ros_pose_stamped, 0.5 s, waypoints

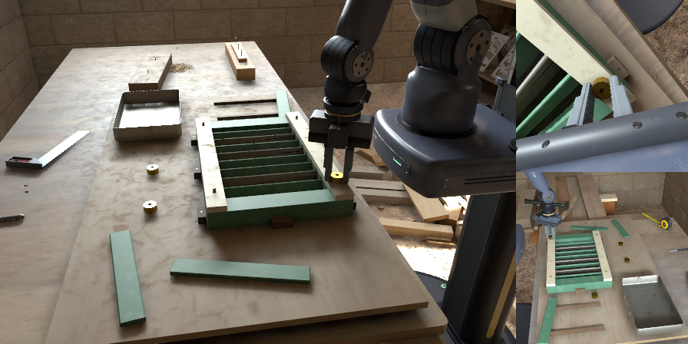R 303 104 94, -1 0 -100, -90 44 1, 23. Base. Camera 564 835 520, -13 -87 -48, -99 15 0
pose: {position: {x: 0.3035, y: 0.1043, z: 0.0936}, orientation: {x: 0.527, y: -0.850, z: -0.001, w: 0.004}}
gripper: {position: 0.0231}
base: {forward: 0.0000, left: 0.0000, turn_left: 0.000}

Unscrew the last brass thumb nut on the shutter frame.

pose: {position: {x: 0.3033, y: 0.1042, z: 0.0938}, orientation: {x: 0.888, y: -0.461, z: 0.000, w: 0.003}}
gripper: {position: 0.0000}
base: {forward: 0.0001, left: 0.0001, turn_left: 0.001}
